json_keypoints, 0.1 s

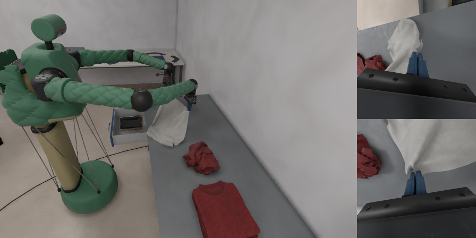R 951 -138 1051, 0 0 -100, -20 98 0, 2. L 786 95 1090, -25 -33 -91, 31 86 -40, 2. Base. Camera 569 -1282 1814, 21 79 -58, 98 -21 5
{"right": {"points": [950.7, -137.8, 1171.1, 952.9, -149.0, 1051.1, 948.5, -127.2, 1051.1]}, "left": {"points": [815.2, 134.7, 1199.6, 789.1, 104.1, 1086.1, 782.2, 85.4, 1094.8]}, "base": [0.0, 0.0, 0.000]}

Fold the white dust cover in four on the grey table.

{"right": {"points": [949.5, -155.0, 1197.3, 950.2, -166.9, 1077.4, 948.7, -143.6, 1077.3]}, "left": {"points": [831.3, 126.0, 1224.4, 806.3, 100.3, 1109.5, 797.1, 84.2, 1116.8]}}
